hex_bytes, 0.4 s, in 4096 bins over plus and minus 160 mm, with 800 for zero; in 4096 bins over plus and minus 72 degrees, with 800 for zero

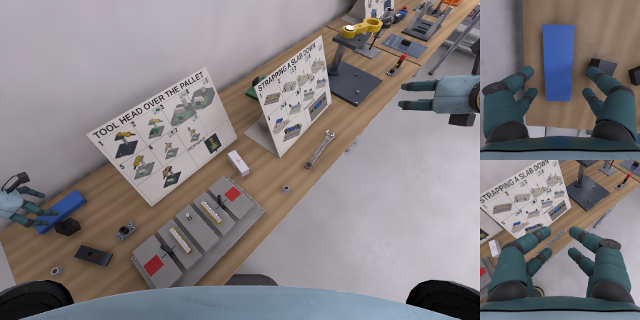R 389 318 376, -7 64 76, 100 0 9, 24, tips 19 -20 131, 19 20 131, -19 20 131, -19 -20 131. L -612 632 227, 15 97 17, 77 -1 -64, 73, tips 19 45 131, 19 -44 131, -19 -44 131, -19 44 131. Base. Head 0 57. Camera 1505, 0 84 54, 100 0 0

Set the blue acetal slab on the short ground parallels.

800800800800800800C948008008008008008008008008008008008008117DF9C6808809802592800800800800800800800800800800800800800800800800800
